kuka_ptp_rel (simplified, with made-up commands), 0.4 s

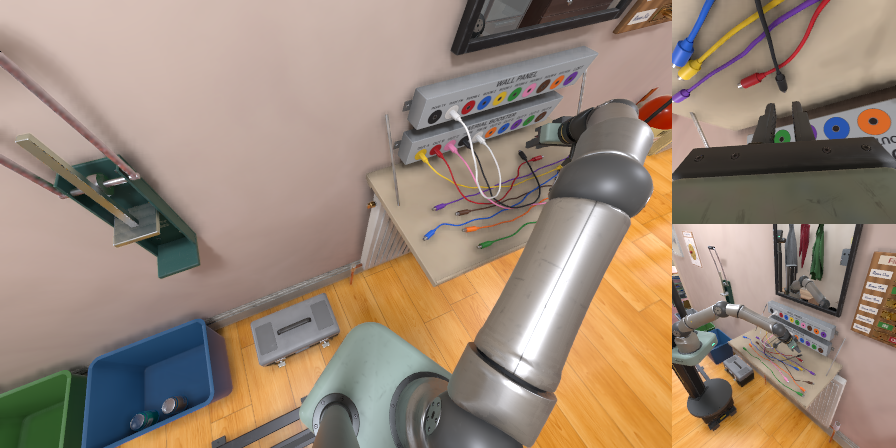R joints -7 58 -19 52 46 48 -55, 841 58 944, 49 30 -82, -53 85 0, 20. Torso joints 480. Camera -13 190 1477, 42 31 -85, 59 -81 0

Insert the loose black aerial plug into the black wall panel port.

PTP_REL {A1 2.33, A2 4.87, A3 2.88, A4 -5.15, A5 0.10, A6 1.96, A7 -5.25}
